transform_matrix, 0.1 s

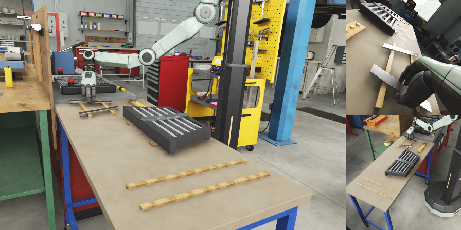R 692 147 28, 0 0 -100, -20 98 0, 30, tips 20 30 148, 31 79 150, 8 80 150, -13 49 80. Base. Camera 206 1646 398, 1 -96 -28, -100 -3 5
matrix: -0.979 -0.202 -0.001 0.692 -0.202 0.979 -0.001 0.147 0.002 -0.001 -1.000 0.028; gripper: 0.030; thumb: 0.020 0.030 0.148; index: 0.031 0.079 0.150; middle: 0.008 0.080 0.150; ring: -0.013 0.049 0.080
base: 0.000 0.000 0.000

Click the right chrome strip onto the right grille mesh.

gripper: 0.022; thumb: 0.020 0.034 0.148; index: 0.031 0.073 0.150; middle: 0.008 0.075 0.150
